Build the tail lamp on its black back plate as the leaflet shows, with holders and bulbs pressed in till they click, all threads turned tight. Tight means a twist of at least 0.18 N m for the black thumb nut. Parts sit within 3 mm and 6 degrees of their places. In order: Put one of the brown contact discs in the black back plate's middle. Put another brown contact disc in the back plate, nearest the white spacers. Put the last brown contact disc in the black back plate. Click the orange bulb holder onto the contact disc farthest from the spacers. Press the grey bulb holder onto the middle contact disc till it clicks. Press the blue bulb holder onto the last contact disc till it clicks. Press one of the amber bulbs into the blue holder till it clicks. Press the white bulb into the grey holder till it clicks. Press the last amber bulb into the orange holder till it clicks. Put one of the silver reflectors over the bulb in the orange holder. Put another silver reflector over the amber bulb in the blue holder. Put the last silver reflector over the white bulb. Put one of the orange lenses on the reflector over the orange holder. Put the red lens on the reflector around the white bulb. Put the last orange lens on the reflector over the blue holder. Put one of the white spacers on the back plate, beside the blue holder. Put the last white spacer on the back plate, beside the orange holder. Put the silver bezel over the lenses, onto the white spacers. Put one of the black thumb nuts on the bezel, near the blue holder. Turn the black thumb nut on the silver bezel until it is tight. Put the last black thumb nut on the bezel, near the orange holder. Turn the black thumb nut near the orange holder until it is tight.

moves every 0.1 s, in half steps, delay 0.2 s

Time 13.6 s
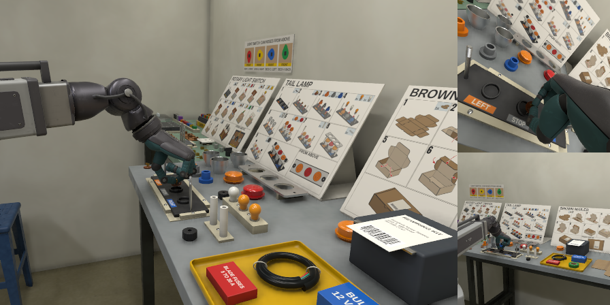C513 R474566437500600500597500524000t517539603i520552602m507532572r492528566l483530558e428517412

hold
R498500505
R496502514
R498504510
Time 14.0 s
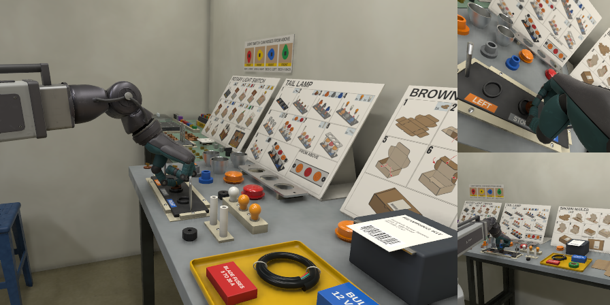C513 R473566438500600500597500524000t517539603i520552602m507532572r492528566l483530558e427517412

R501506502
R501506497
R501506497
R504506498
